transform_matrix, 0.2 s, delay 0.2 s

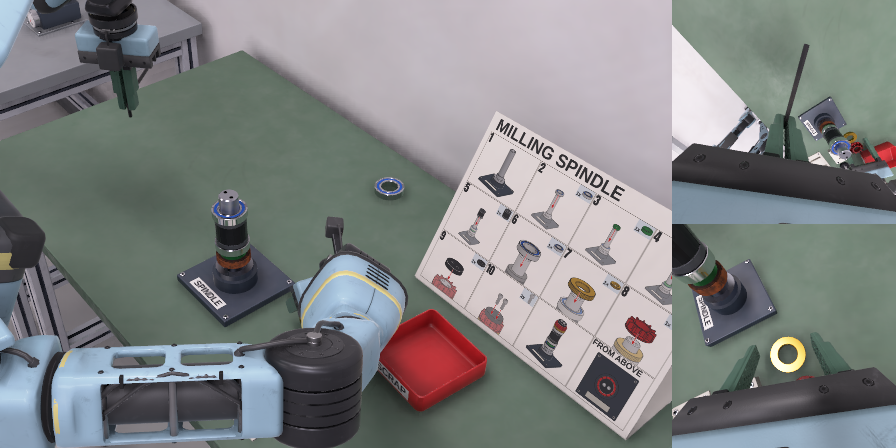R 594 -128 46, 17 62 -76, 97 -26 1, 72. L 496 216 272, 1 0 -100, 66 -75 1, 4. Base. Camera -7 -895 1006, 49 59 -64, 77 -64 1
right matrix: 0.196 0.965 0.173 0.594 0.738 -0.262 0.622 -0.128 0.646 0.006 -0.763 0.046; gripper: 0.072
left matrix: 0.755 0.656 0.006 0.496 0.656 -0.755 -0.003 0.216 0.002 0.006 -1.000 0.272; gripper: 0.004
base: 0.000 0.000 0.000

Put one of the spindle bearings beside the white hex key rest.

right matrix: 0.195 0.966 0.170 0.562 0.739 -0.259 0.622 -0.092 0.645 0.005 -0.764 0.115
left matrix: 0.755 0.656 0.007 0.496 0.656 -0.755 -0.003 0.216 0.003 0.007 -1.000 0.272; gripper: 0.000
